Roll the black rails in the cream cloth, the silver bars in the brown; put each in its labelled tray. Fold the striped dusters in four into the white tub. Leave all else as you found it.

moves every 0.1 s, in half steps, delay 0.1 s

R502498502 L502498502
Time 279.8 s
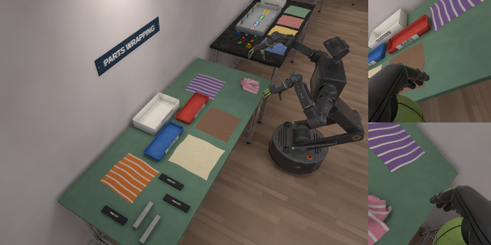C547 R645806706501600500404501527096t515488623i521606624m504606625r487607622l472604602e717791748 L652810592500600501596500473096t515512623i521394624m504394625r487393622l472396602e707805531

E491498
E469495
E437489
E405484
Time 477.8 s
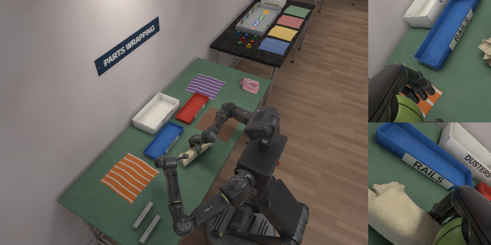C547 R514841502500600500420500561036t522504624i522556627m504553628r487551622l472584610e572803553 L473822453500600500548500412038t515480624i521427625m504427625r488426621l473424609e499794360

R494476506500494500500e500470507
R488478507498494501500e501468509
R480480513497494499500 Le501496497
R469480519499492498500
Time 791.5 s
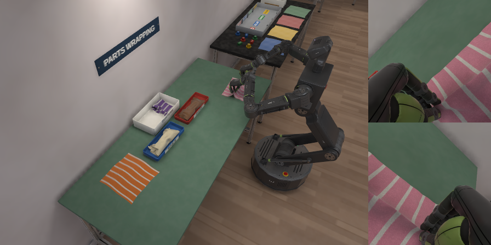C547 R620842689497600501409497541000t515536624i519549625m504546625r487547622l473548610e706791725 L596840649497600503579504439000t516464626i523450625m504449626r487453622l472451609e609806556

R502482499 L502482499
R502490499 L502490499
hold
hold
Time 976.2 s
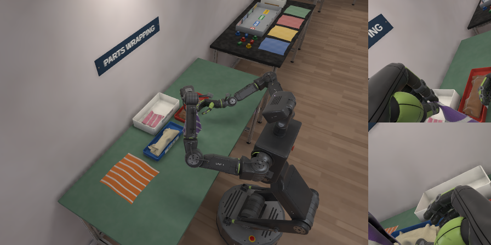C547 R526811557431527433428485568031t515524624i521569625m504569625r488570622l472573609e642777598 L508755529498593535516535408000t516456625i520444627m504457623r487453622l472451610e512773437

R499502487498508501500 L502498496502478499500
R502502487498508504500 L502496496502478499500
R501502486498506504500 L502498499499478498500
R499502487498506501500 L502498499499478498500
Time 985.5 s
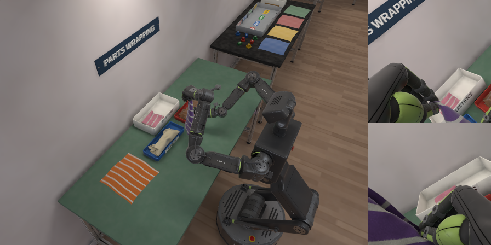C547 R506814543421528445441491580000t514543625i521550626m504547626r487547621l472549609e611768588 L508755529485594532557534426000t516456625i520444627m504457623r487453622l472451610e514767438

hold
R504498502
R509496506502496499500
R512494509503494498500
R515492512503494498500
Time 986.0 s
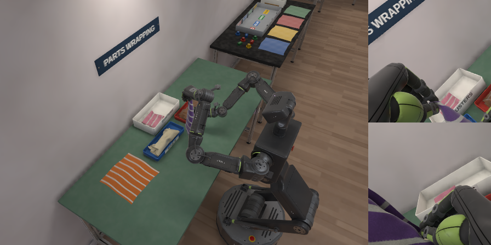C547 R507814544422528444440491579000t514543625i521550626m505548626r487547621l472549609e613768589 L508755529485594532557534426000t516456625i520444627m504457623r487453622l472451610e514767438

R516492514503492498500
R516492514505492497500
R516494514505492497500
R515494512503492498500
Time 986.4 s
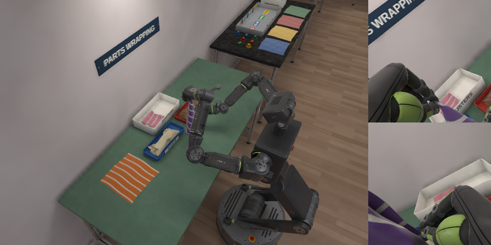C547 R510813548426532441435490575000t514543625i521550626m505548626r487547621l472549609e619766591 L509755529485594532557534426000t516456625i520444627m504457623r487453622l472451610e514767438

R512494512502494499500
R507494507502496499500t501500500i500500499m499503499r500504500l500504500
Ri500500499
R502498499t501502499i500499499m500502499
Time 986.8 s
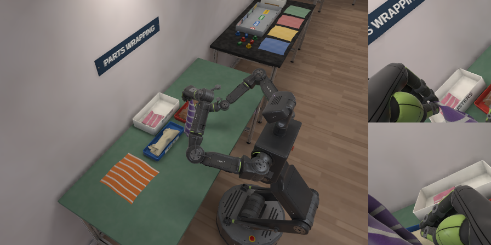C547 R512812550429534438432490573000t514543625i521551626m504548626r487547621l472549609e622766593 L509755530485594532557534426000t516456625i520444627m504457623r487453622l472451610e514767438

Rt501504498i500496499m500500499
Rt501505498
Rm500499500
Rt501505499i499496499
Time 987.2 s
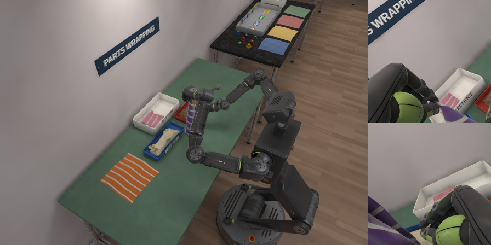C547 R512813550429534438432490572000t515543624i522552626m504550625r487551621l472553609e623766593 L508755529485594532558534426000t516456625i520444627m504457623r487453622l472451610e514767438

hold
Rt501504499i499497499
Rt500502499
hold
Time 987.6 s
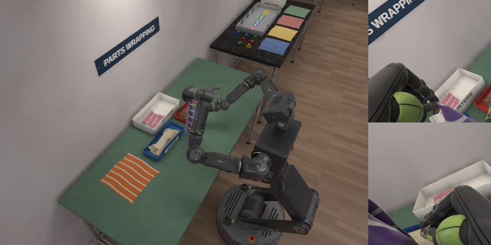C547 R512813550429534438432490572000t514543624i521552626m504550625r487551621l472553609e623766593 L508755529485594532557534426000t516456625i520444627m504457623r487453622l472451610e514767438

hold
Rt501504499
hold
hold
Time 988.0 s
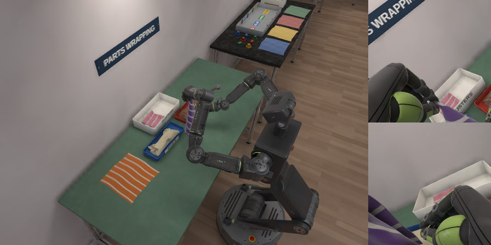C547 R512813550429534438432490572000t514542624i521552626m504550625r487551621l472553609e623766593 L509755529485594532557534426000t516456625i520444627m504457623r487453622l472451610e514767438

hold
hold
Ri500498499
Rt501503498
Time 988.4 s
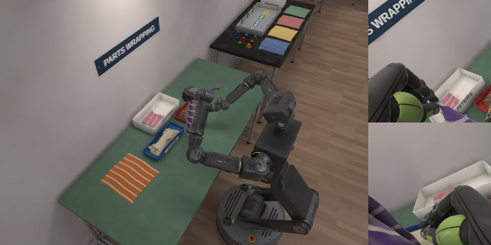C547 R512813550429534438432490572000t514543624i521552626m504550625r487551621l472553609e623766593 L508755529485594532557534426000t516456625i520444627m504457623r487453622l472451610e514767438

hold
Ri500497499
Rt500504499
hold
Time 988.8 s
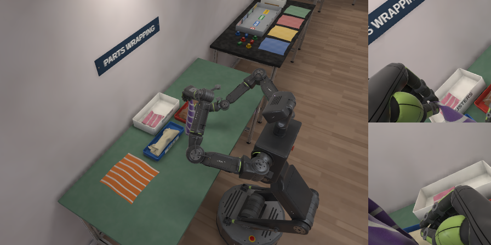C547 R512813550429534438432490572000t515542624i522552626m504550625r487551621l472553609e623766593 L508755529485594532557534426000t516456625i520444627m504457623r487453622l472451610e514767438

hold
hold
hold
hold
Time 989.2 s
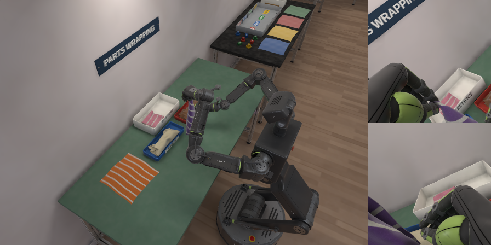C547 R512813550429534438432490572000t514543624i522552626m504550625r487551621l472553609e623766593 L508755529485594532557534426000t516456625i520444627m504457623r487453622l472451610e514767438

hold
hold
hold
hold
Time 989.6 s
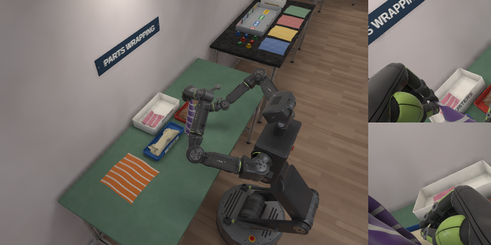C547 R512813550429534438432490572000t514543624i522552626m504550625r487551621l472553609e623766593 L508755529485594532557534426000t516456625i520444627m504457623r487453622l472451610e514767438

R503490498502500499500t501503499r500501501l500501500
R503482498t500495500i500505500m500507500r500507501l499507501
R504474495504498500500t500484501i500515501m500513501r500512500l499515501
R505468497t500479500i500518501m500516500r500516500l500518500
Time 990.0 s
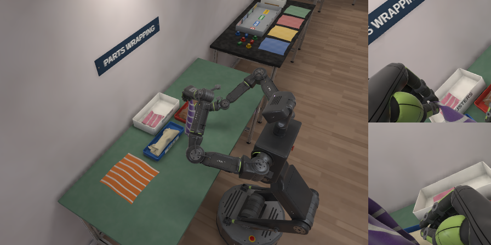C547 R513811550429534438432489572000t514542624i522553626m504551625r487552622l472554609e623764592 L508755530485594532557534426000t516456625i520444627m504457623r487453622l472451610e514767438

R505466497504498500500i500516500m500515500r501511499
R505466497503496498500m500511499r500511500l501508499
R505466497503496498500m500506500
R505466497504498500500t501499500i499501499l501502500
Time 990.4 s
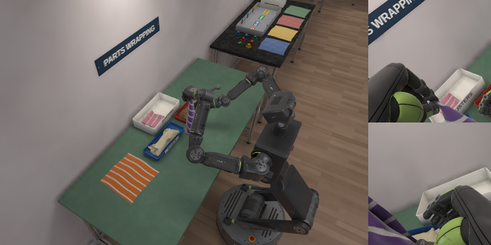C547 R513804550431537438430488571033t514522624i522571626m504570625r488568621l472572609e625759591 L509755529485594532557534426000t516456625i520444627m504457623r487453622l472451610e514767438

R505466497504498500500
R505468497503498498500
R503476498503498498500
R503482498
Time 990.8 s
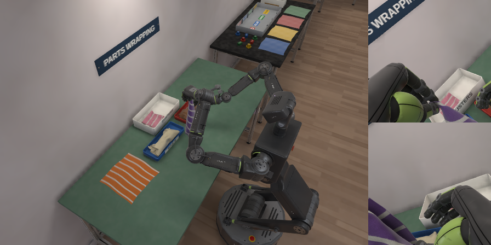C547 R514798550432539438429487569036t515521624i521572625m504572625r487572622l473574609e627750588 L508755529485594532557534426000t516456625i520444627m504457623r487453622l472451610e514767438

hold
R501496497
hold
hold
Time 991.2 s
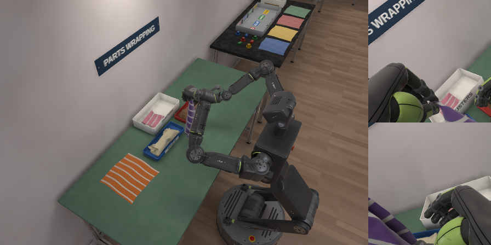C547 R514796550433540438429486569036t515521624i521572625m504572625r487572622l473574609e627747587 L508755530485594532557534426000t516456625i520444627m504457623r487453622l472451610e514767438

hold
hold
hold
hold
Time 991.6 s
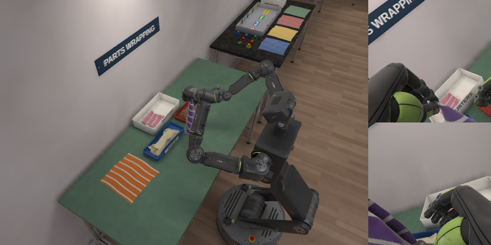C547 R514796550433540438429486569036t515521624i521572625m504572625r487572622l473574609e627747587 L509755529485594532557534426000t516456625i520444627m504457623r487453622l472451610e514767438

hold
R499494498500494500500
R496490500500486500500
R492486502500480500500
R492486502501476502500
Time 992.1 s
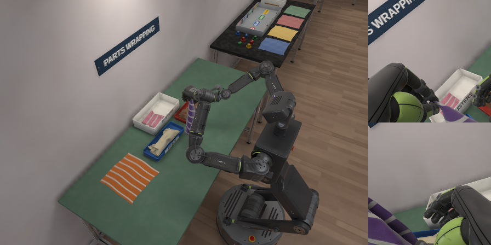C547 R514794550437540433424486563036t515521624i521572625m504572625r487572622l473574609e628750588 L509755529485594532557534426000t516456625i520444627m504457623r487453622l472451610e514767438

R491486501501476502500
R490488499500476500500
R489490497502474499500e491584520
R491492496502476499500
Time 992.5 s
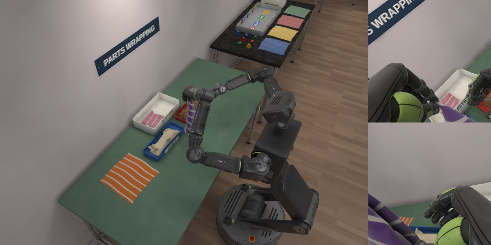C547 R512792549451540423413486547036t515521624i521572625m504572625r487572622l473574609e629762593 L509755530485594532557534426000t516456625i520444627m504457623r487453622l472451610e514767438

R491496496500484500500
R491496489498488501500
R490496483
R489496478501498502500
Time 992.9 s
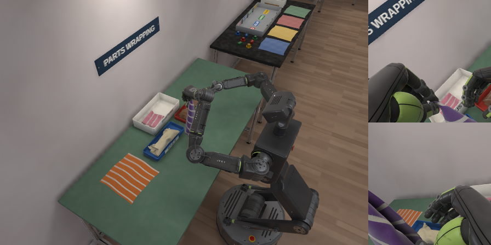C547 R509792548461540417408486537036t515521624i521572625m504572625r487572622l473574609e626775595 L509755530485594532557534426000t516456625i520444627m504457623r487453622l472451610e513767438

R489496478
R487498480500500500500
R489498481
R490498483
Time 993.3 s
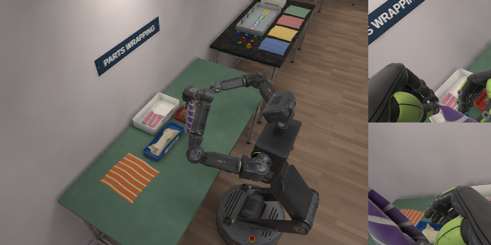C547 R507792544461541417408486537036t515521624i521572625m504572625r487572622l473574609e622774594 L509755529485594532557534426000t516456625i520444627m504457623r487453622l472451610e513767438

R491498485
R490498487
R494496490
R496496493
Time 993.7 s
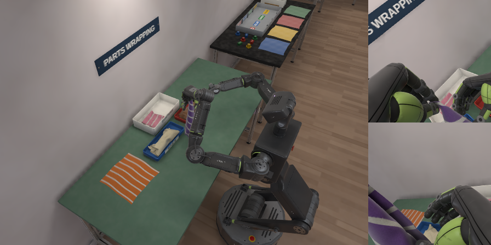C547 R504792542461541417408486536036t515521624i521572625m504572625r487572622l473574609e619773592 L508755529485594532557534426000t516456625i520444627m504457623r487453622l472451610e514767438

hold
R501498497
hold
hold
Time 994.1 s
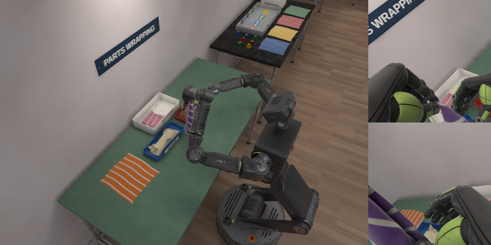C547 R504792541461541417408486537036t515521624i521572625m504572625r487572622l473574609e618773592 L508755529485594532557534426000t516456625i520444627m504457623r487453622l472451610e514767438

hold
hold
hold
hold
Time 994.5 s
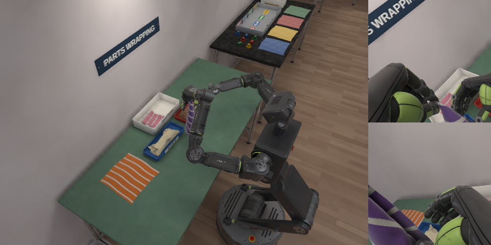C547 R504792541461541417408486537036t515521624i521572625m504572625r487572622l473574609e618773592 L508755529485594532557534426000t516456625i520444627m504457623r487453622l472451610e514767438

hold
hold
hold
hold
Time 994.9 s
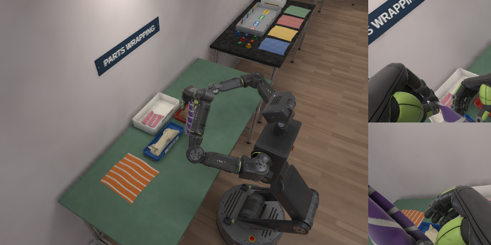C547 R504792541461541417408486537036t515521624i521572625m504572625r487572622l473574609e618773592 L508755529485594532557534426000t516456625i520444627m504457623r487453622l472451610e513767438

hold
hold
hold
hold
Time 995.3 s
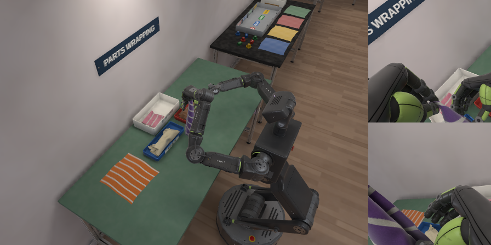C547 R504792541461541417408486537036t515521624i521572625m504572625r487572622l473574609e618773592 L508755529485594532557534426000t516456625i520444627m504457623r487453622l472451610e513767438

hold
hold
hold
hold
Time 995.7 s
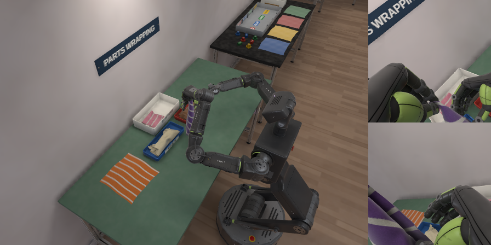C547 R504792541461541417408486537036t515521624i521572625m504572625r487572622l473574609e618773592 L508755529485594532557534426000t516456625i520444627m504457623r487453622l472451610e513767438

hold
hold
hold
hold
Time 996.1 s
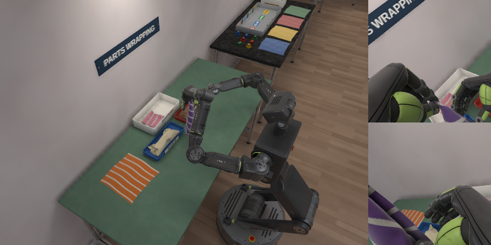C547 R504792541461541417408486537036t515521624i521572625m504572625r487572622l473574609e618773592 L508755529485594532557534426000t516456625i520444627m504457623r487453622l472451610e514767438

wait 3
R500500496
R496502493
R494506490
R493510488
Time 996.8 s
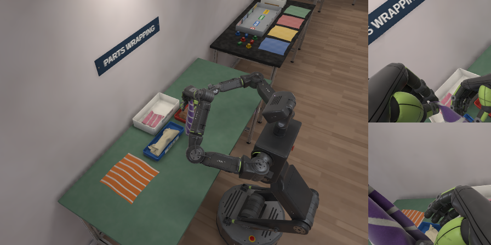C547 R503792540461541417408486537036t515521624i521572625m504572625r487572622l473574609e617773592 L509755529485594532557534426000t516456625i520444627m504457623r487453622l472451610e514767438

R495512491
R497510495
R500510496
R500512496
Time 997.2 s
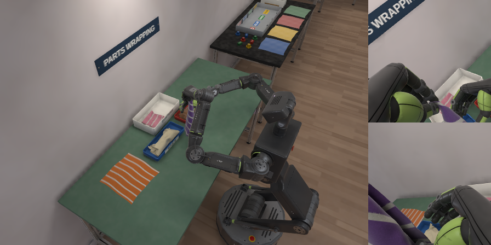C547 R501795539461540417408486537036t515521624i521572625m504572625r487572622l473574609e615774591 L508755529485594532557534426000t516456625i520444627m504457623r487453622l472451610e513767438

R500514496
R500514496
R501514497
R502514499
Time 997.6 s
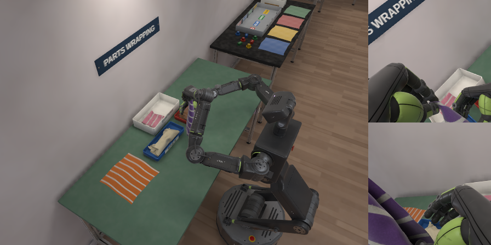C547 R501799539461541417408486536036t515521624i521572625m504572625r487572622l473574609e615777591 L508755529485594532557534426000t516456625i520444627m504457623r487453622l472451610e514767438

R502514499
R502514499
R501514497
R501514497
